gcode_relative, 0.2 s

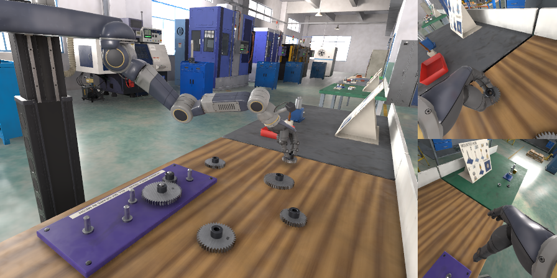R 517 -300 301, 27 20 -94, 34 -93 -10, 96, tips 15 -12 123, 21 106 124, 4 106 125, -13 107 122, -28 104 102. L 632 559 41, 32 -4 -95, -14 -99 0, 18, tips 16 -29 124, 24 -63 125, 6 -62 125, -10 -40 59, -21 -40 53. Base. Camera 973 -281 379, -62 71 -33, 74 67 5

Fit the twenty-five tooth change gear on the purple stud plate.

T2 G91 G1 X-3.8 Y-14.5 Z36.3 A0.0 B0.1 C-1.0 S3.2
T2 M100 (thumb) 0.0 -2.4 -1.2
T2 M100 (index) 0.1 1.9 -1.0
T2 M100 (middle) -0.2 0.8 -0.9
T2 M100 (ring) 0.1 -0.9 -2.6
T2 M100 (little) -0.3 -1.2 -0.7
